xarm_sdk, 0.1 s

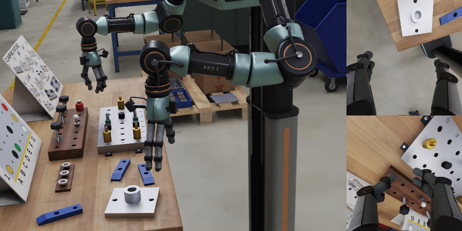R 430 -417 96, -1 1 -100, -54 84 1, 36, tips 0 -27 145, 12 26 147, -12 26 147. L 371 371 162, 0 0 -100, -54 -84 0, 126, tips 0 75 145, 12 -74 147, -12 -74 147. Base. Camera 634 1446 692, -25 -90 -37, -96 29 -6
right.set_servo_cartesian([429.9, -416.8, 96.2, 179.3, 0.0, -147.4])
right.set_gripper_position(241)
right.move_thumb(0.0, -26.7, 145.4)
right.move_index(11.5, 26.2, 146.9)
right.move_middle(-11.5, 26.1, 146.9)
left.set_servo_cartesian([371.5, 370.8, 161.5, -179.8, 0.1, -33.0])
left.set_gripper_position(850)
left.move_thumb(0.0, 75.1, 145.5)
left.move_index(11.5, -74.1, 146.5)
left.move_middle(-11.5, -74.1, 146.5)
base.move(0.0, 0.0, 0.0)

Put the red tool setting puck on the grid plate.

right.set_servo_cartesian([475.7, -429.8, 76.1, 179.8, -0.2, -156.7])
right.set_gripper_position(240)
right.move_thumb(0.0, -26.5, 145.4)
right.move_index(11.5, 26.3, 146.8)
right.move_middle(-11.5, 26.2, 146.8)
left.set_servo_cartesian([371.3, 370.9, 161.5, -179.7, 0.1, -33.0])
base.move(0.0, 0.1, 0.0)
